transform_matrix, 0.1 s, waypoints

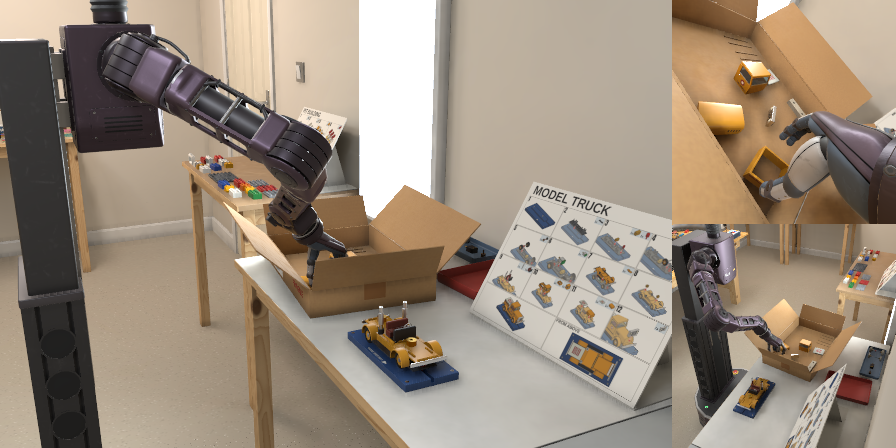R 428 -106 64, 0 0 -100, 98 21 0, 59, tips 13 3 104, 20 75 106, 5 75 105, -9 34 55, -18 33 50. Base. Camera -107 -1347 575, 39 88 -28, 91 -41 -1
matrix: -0.213 0.977 0.001 0.428 0.977 0.213 0.000 -0.106 0.000 0.001 -1.000 0.064; gripper: 0.059; thumb: 0.013 0.003 0.104; index: 0.020 0.075 0.106; middle: 0.005 0.075 0.105; ring: -0.009 0.034 0.055; little: -0.018 0.033 0.050
base: 0.000 0.000 0.000

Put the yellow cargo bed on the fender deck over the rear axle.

matrix: -0.213 0.977 0.000 0.428 0.977 0.213 0.000 -0.104 0.000 0.000 -1.000 0.035; index: 0.020 0.074 0.105; ring: -0.008 0.034 0.055; little: -0.017 0.033 0.050
